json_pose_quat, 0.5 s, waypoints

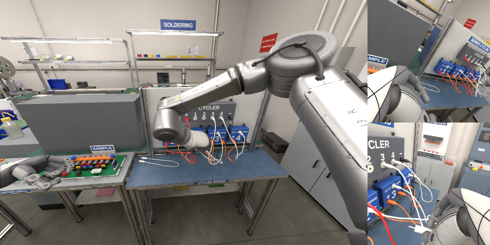R 572 -97 1002, 43 -5 -90, 2 -100 6, 0, tips 18 40 122, 19 62 123, 7 49 68, -11 46 60. L 441 339 1022, -11 -88 -47, -99 8 9, 11, tips 17 -31 122, 18 -70 123, 7 -47 80, -11 -43 71. Base. Camera 146 -5 1340, 90 -7 -44, -8 -100 0
{"right": {"position": [0.572, -0.097, 1.002], "rotation": [0.028, 0.974, 0.017, 0.222], "gripper": 0.000, "thumb": [0.018, 0.040, 0.122], "index": [0.019, 0.062, 0.123], "middle": [0.007, 0.049, 0.068], "ring": [-0.011, 0.046, 0.060]}, "left": {"position": [0.441, 0.339, 1.022], "rotation": [0.404, 0.596, -0.615, 0.322], "gripper": 0.011, "thumb": [0.017, -0.031, 0.122], "index": [0.018, -0.070, 0.123], "middle": [0.007, -0.047, 0.080], "ring": [-0.011, -0.043, 0.071]}, "base": [0.000, 0.000, 0.000]}

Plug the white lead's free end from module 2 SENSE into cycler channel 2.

{"right": {"position": [0.658, -0.154, 1.052], "rotation": [0.044, 0.973, -0.016, 0.224], "thumb": [0.019, 0.050, 0.118], "index": [0.021, 0.052, 0.119], "middle": [0.007, 0.048, 0.069], "ring": [-0.011, 0.046, 0.061]}, "left": {"thumb": [0.016, -0.032, 0.122], "middle": [0.007, -0.047, 0.081]}}
